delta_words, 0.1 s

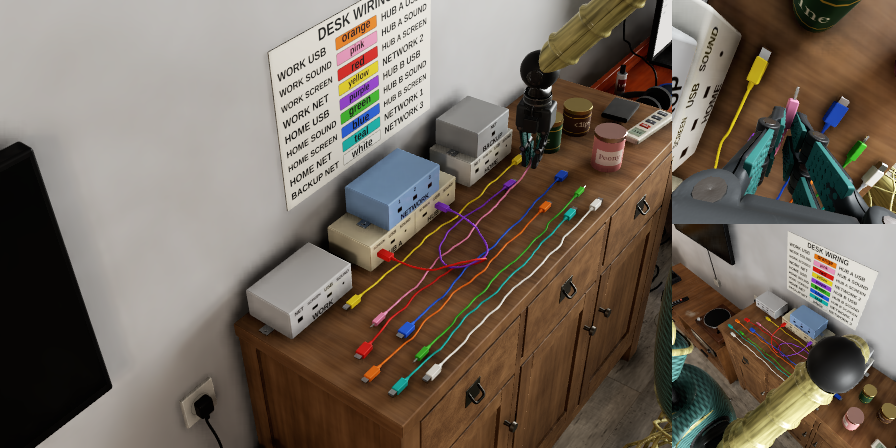R 397 1150 1689, 1 100 0, 88 0 -47, 10. Camera 1211, -4 62 79, 100 6 0

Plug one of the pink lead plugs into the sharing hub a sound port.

R left 3 up 24 near 24 tipnear 1 ccw 18 close 10
